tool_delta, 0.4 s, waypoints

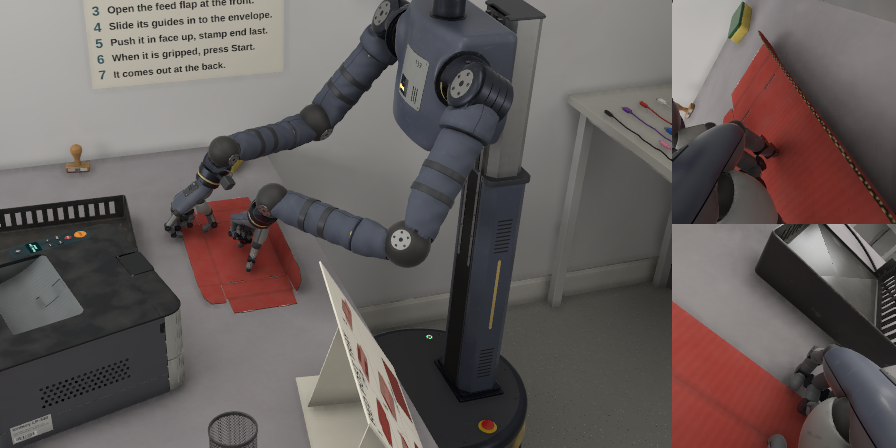R -304 1174 1903, 9 100 3, -94 10 -32, 29, tips 16 17 107, 16 77 107, 6 44 74, -10 40 66, -22 39 60. L -169 1164 1811, -26 96 -9, 27 -2 -96, 61, tips 10 3 125, 11 -100 125, 6 -45 63, -10 -43 57, -22 -42 51. Base. Camera 1176, 2 51 86, 100 -3 0

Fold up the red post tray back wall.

R500497496501500500485t500500500i502488496m500500500l500500500 L506505516496502500485t505492502i503510503m500500500r500500501l500500500 B500500500
